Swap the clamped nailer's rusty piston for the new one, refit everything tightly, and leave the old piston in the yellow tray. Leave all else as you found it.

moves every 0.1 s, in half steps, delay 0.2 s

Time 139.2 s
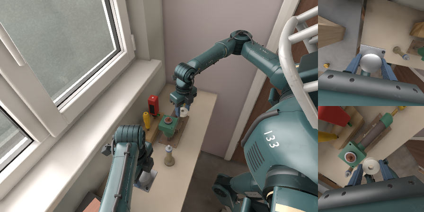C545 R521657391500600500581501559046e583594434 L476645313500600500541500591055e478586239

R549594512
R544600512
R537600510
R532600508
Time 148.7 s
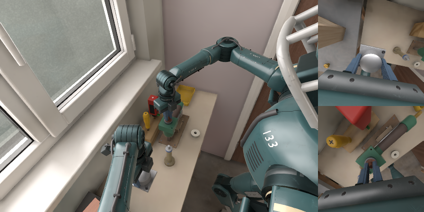C545 R500651386499600500581500558001e566591425 L476645314500600499541501591055e478586239

R503496501
hold
hold
R500508500500500500530
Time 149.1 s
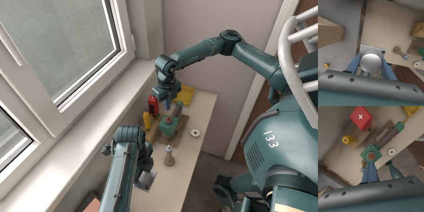C545 R501642386500600500581500558000e566589425 L476645314500600500541501591055e478586239

R500520500
R500534500
R500542500
R502546499 L500500500
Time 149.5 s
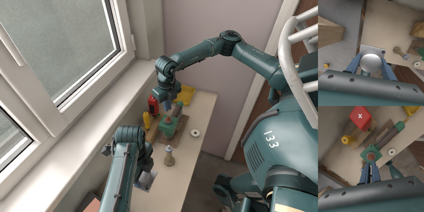C545 R501644386500600500581500559010e566590425 L476645313500600500541500591055e478586239

R502546499
R500542500
R500536500
R500526500
